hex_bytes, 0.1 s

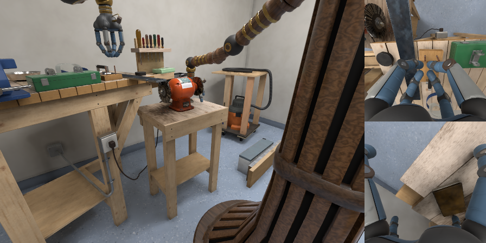R 67 366 1361, 1 100 -1, -82 0 -57, 195, tips 0 -137 159, 137 0 162, 0 137 162, -138 0 162. L -369 11 961, 0 100 0, 8 0 -100, 20, tips 0 20 179, 19 0 179, 0 -20 179, -19 0 179. Base. Camera 1123, 0 39 92, 100 1 0

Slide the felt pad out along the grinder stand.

7FD7FE812800800800000800800800800800800800800800800800800800800800800800800E61800800800800800800800800800800800800800800800
